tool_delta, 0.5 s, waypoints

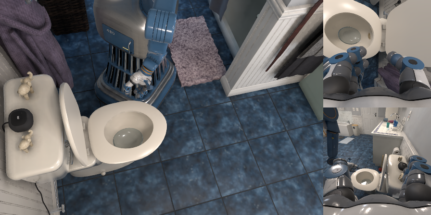R -357 728 790, 41 18 -89, -91 0 -42, 115, tips 0 -72 116, 15 70 117, -15 70 117. L -38 1122 605, -46 76 -46, -75 -61 -26, 38, tips 0 31 116, 15 -29 117, -15 -30 117. Camera 1828, 8 90 42, 100 -9 0

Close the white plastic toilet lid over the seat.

R500500500 L494684482523503517500i500500500m500500500
